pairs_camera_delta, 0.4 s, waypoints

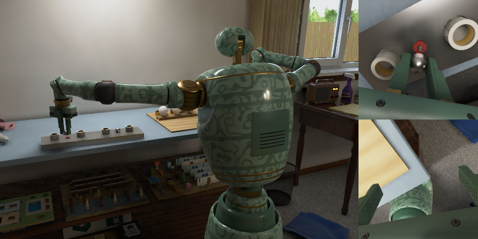R 446 -162 1817, -2 96 28, 100 -1 9, 110. L -518 55 1419, -1 96 30, 96 9 -27, 23. Base. Camera 522, 1 -96 -28

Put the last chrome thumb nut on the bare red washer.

R: position x=+0 y=+0 z=+0 rotation rx=+0.4 ry=+0.5 rz=-0.4 grip=+1 | L: position x=+0 y=-1 z=+2 grip=-23 | base forward=+0 left=+0 turn_left=-0.1
